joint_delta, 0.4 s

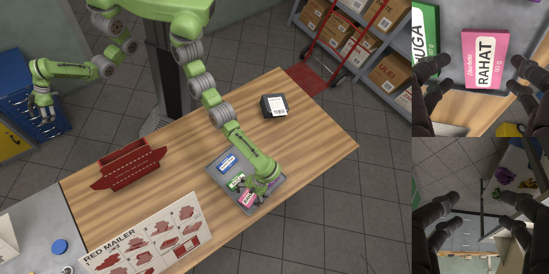R joints 15 -19 83 70 45 -128 -44, 556 -320 981, 51 -14 -85, 25 97 -1, 49, tips 19 -33 147, 18 33 146, -18 33 147, -18 -33 146. L joints 55 51 22 33 55 -130 -109, 466 683 891, 14 -4 -99, 24 97 -1, 73, tips 19 45 146, 18 -44 147, -18 -44 147, -18 44 147. Torso joints 622. Base. Camera 841 586 2009, -44 -15 -88, -40 91 4

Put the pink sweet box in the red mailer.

Rt500500500i500500500m500500500r500500500 L498493482511478528480500t500499500i500500500m500500500r500500500 B500500500
